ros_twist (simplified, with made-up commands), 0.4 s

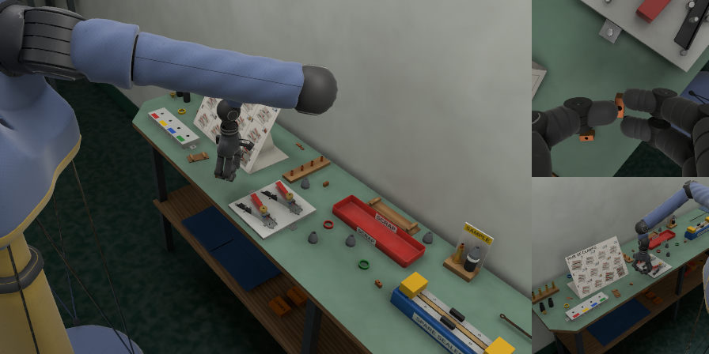R 518 -483 71, 1 -1 -100, -98 20 -1, 2, tips 0 -14 159, 15 11 160, -15 11 160. Base. Camera -801 -862 1163, 77 15 -63, 21 -98 2

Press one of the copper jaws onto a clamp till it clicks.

twist: {linear: {x: -0.161, y: -0.199, z: 0.089}, angular: {x: 0.01, y: 0.00, z: -0.54}}
gripper: {position: 0.000}
thumb: {thumb_x: 0.000, thumb_y: 0.000, thumb_z: 0.000}
index: {index_x: 0.000, index_y: 0.000, index_z: 0.000}
middle: {middle_x: 0.000, middle_y: 0.000, middle_z: 0.000}
cmd_vel: {linear: {x: 0.000, y: 0.000}, angular: {z: 0.000}}
